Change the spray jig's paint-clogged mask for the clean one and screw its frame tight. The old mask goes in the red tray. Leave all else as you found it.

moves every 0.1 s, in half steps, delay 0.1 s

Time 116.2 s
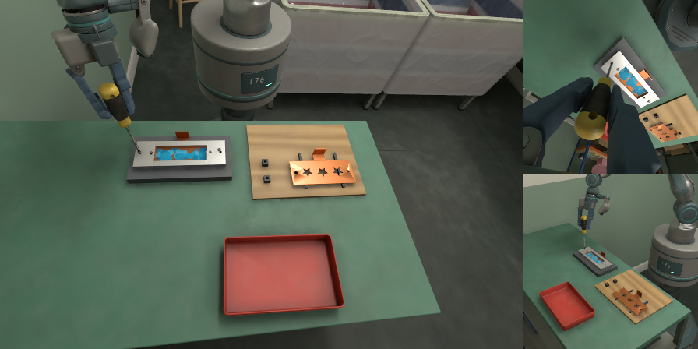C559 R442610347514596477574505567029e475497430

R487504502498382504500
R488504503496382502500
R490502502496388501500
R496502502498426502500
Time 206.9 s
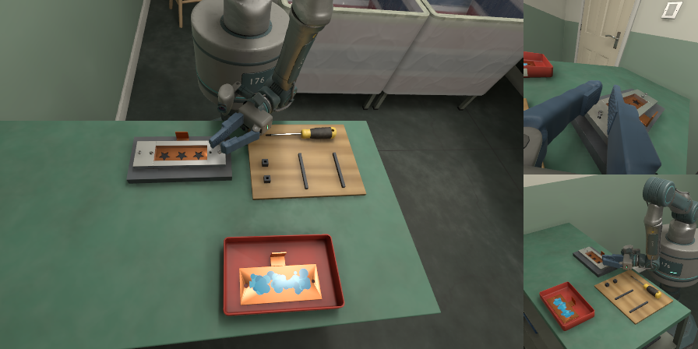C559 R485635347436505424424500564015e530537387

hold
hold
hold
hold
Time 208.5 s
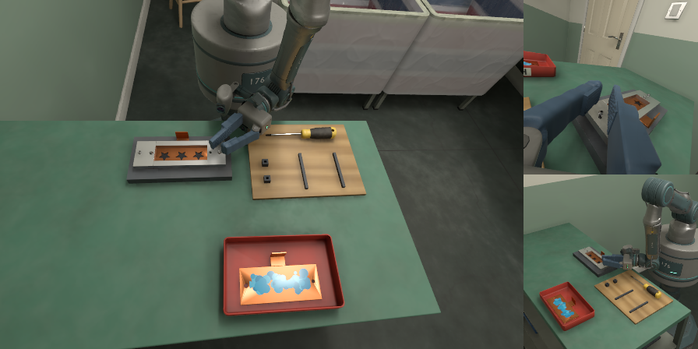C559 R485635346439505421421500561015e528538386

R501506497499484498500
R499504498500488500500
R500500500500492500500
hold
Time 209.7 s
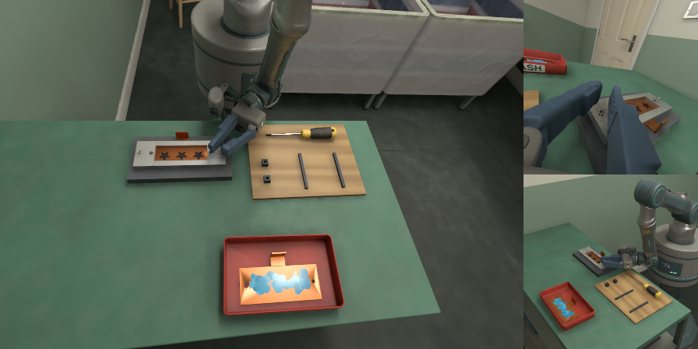C559 R485637345450505413413500550015e522541383

hold
hold
hold
hold
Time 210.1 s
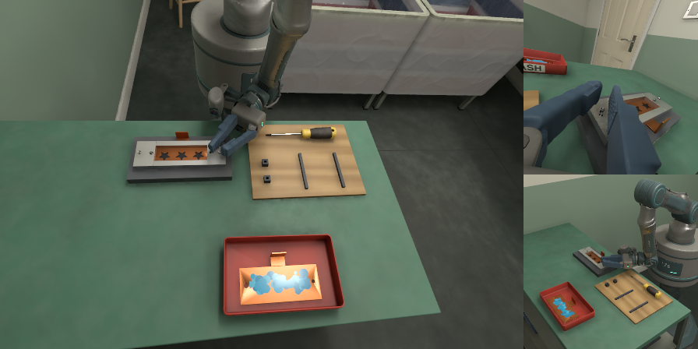C559 R485637345450505413413500550015e522541383

R499500503
R499502503
R501504502498500501500
R501504502
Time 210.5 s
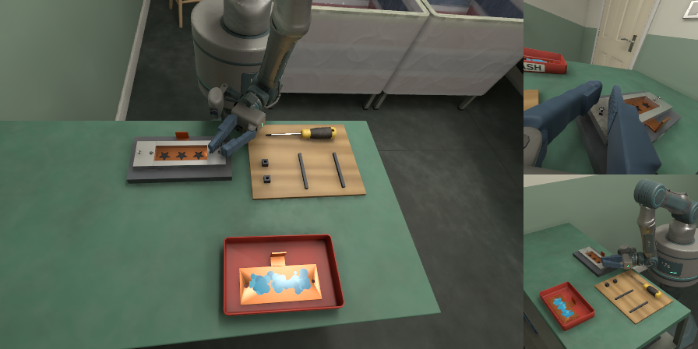C559 R485638345450506414413500550015e522542383

R501504502
R500504504
R500504504
R501504502
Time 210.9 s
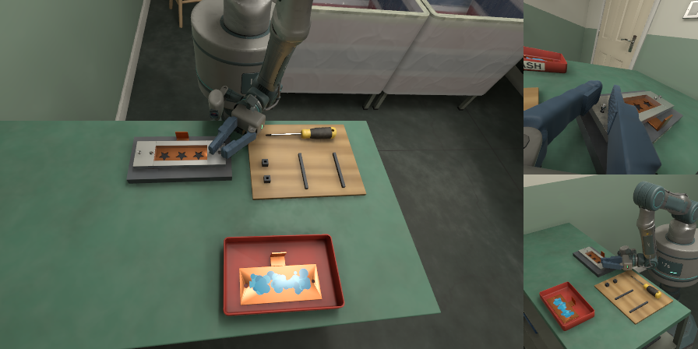C559 R485639345450505413413500550015e522544382

R501504502
R499504503
R501498502
hold
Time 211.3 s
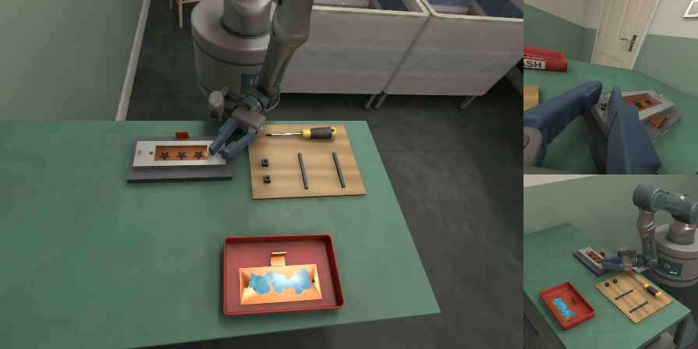C559 R485640345450504413413500550016e523545381

hold
R499498503
hold
hold
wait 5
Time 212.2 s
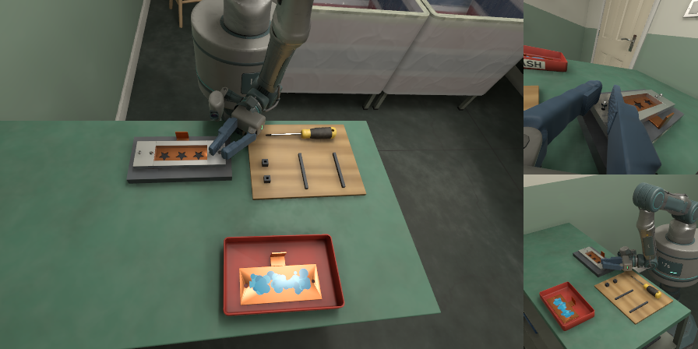C559 R485640345450505413413500550016e523545381

R501498502
R503498501500500500491
hold
hold
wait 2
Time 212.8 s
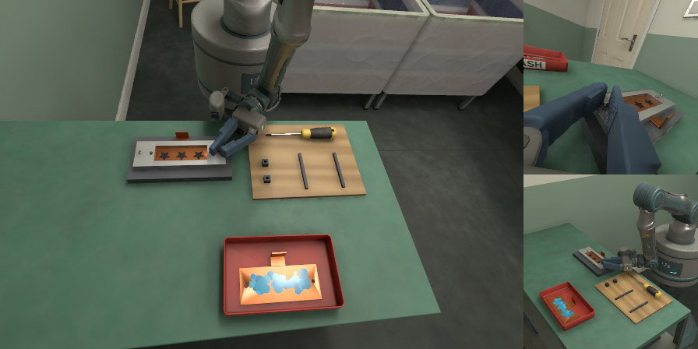C559 R486640345450505414413500550008e523545381

R499498503500500500497
hold
hold
R499496503
R499494503
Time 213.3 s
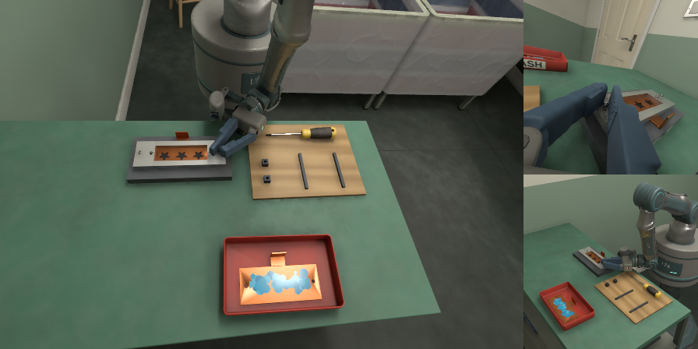C559 R486640345450505413413500550008e523545381

hold
R499492503
R499492503
R499492503
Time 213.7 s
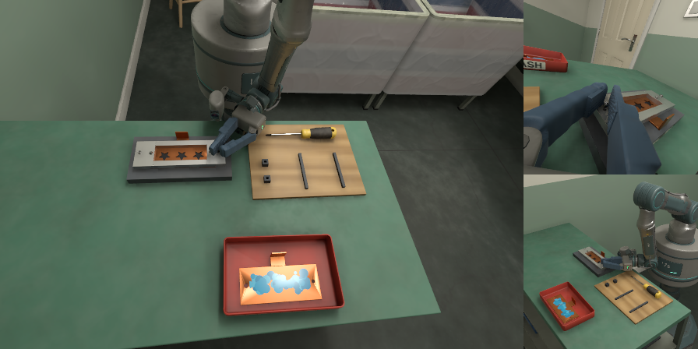C559 R486639345450505413413500550007e523544382

R499492503
hold
hold
hold
R500500504
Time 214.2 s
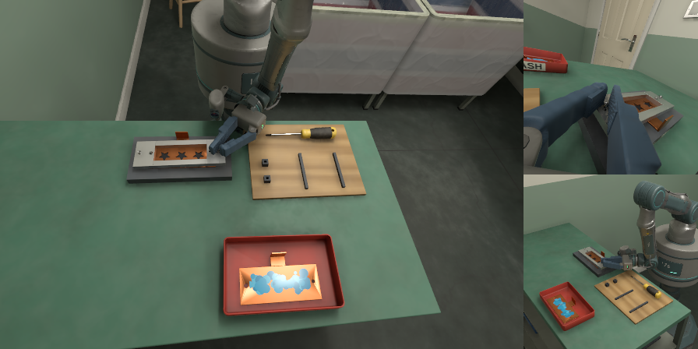C559 R486639345450505413413500550007e523543382

R499502503
R499504503
R499504503500502500508
hold
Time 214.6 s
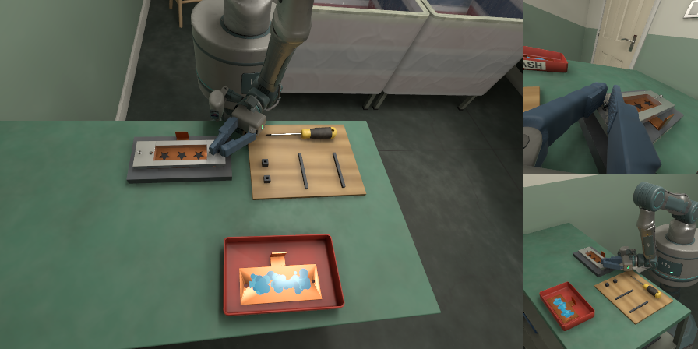C559 R486640345450505413413500550008e523544382

R501498502500500500500
hold
hold
hold
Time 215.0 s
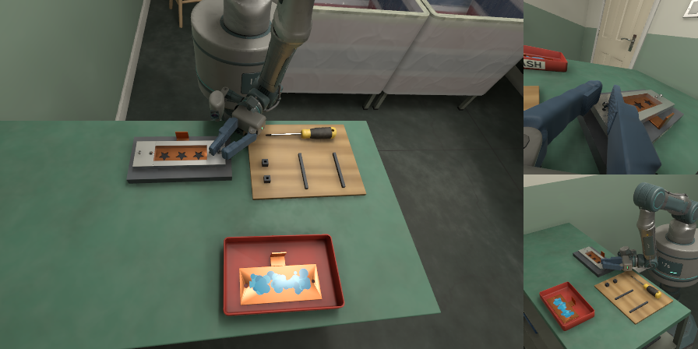C559 R486640345450505414414500550016e523545381

hold
hold
hold
hold
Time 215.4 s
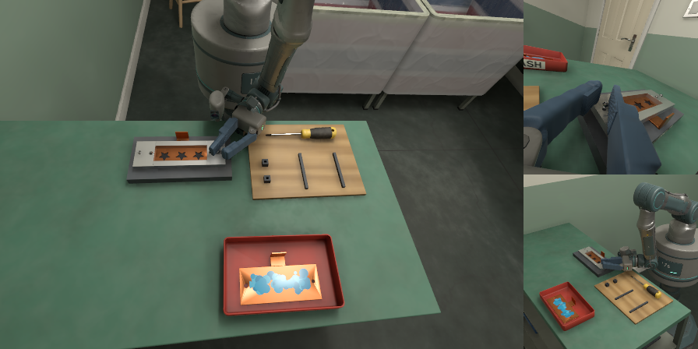C559 R486640345450505414414500550016e523544381

hold
hold
hold
hold
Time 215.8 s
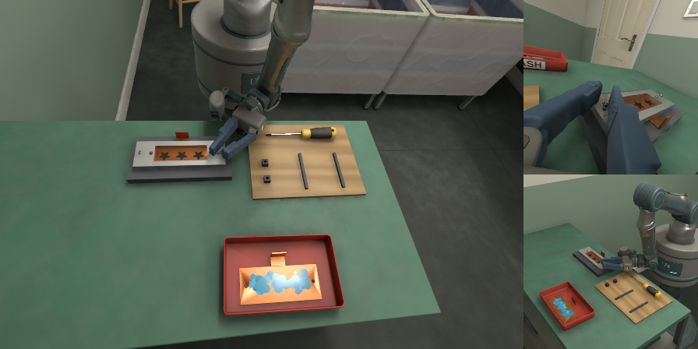C559 R486640345450505414414500550016e523544381

hold
hold
hold
hold
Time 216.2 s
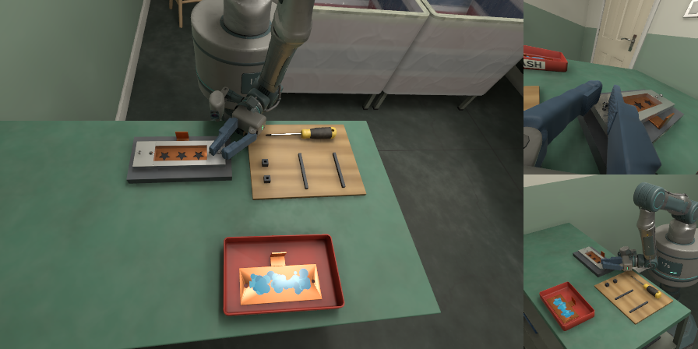C559 R486640345450505414414500550016e523544381

hold
hold
hold
hold
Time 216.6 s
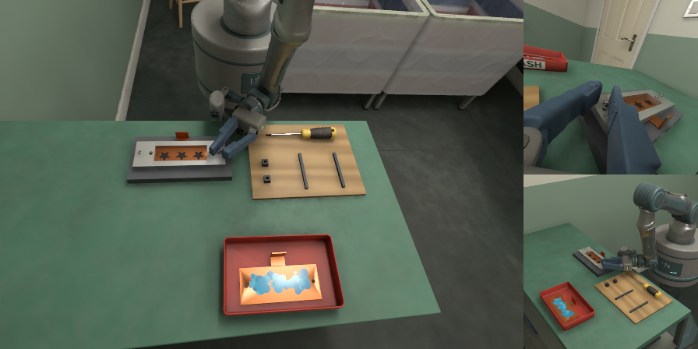C559 R486640345450505414414500550016e523544381

hold
hold
hold
hold
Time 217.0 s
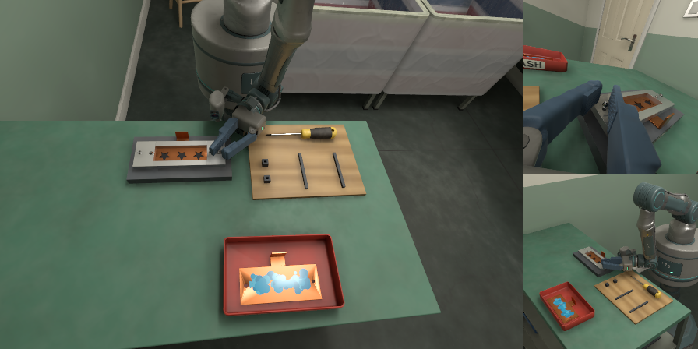C559 R486640345450505414414500550016e523544381

hold
hold
hold
hold
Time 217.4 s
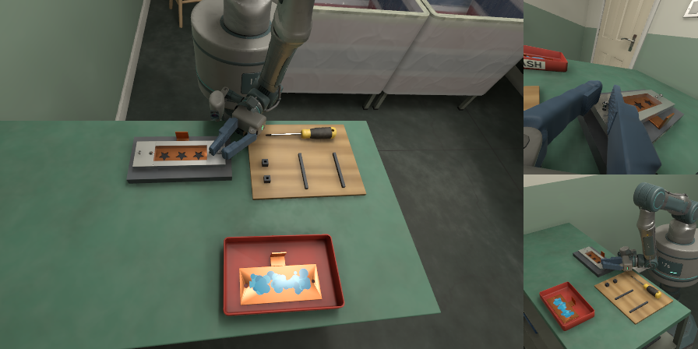C559 R486640345450505414414500550016e523544381

hold
hold
hold
hold
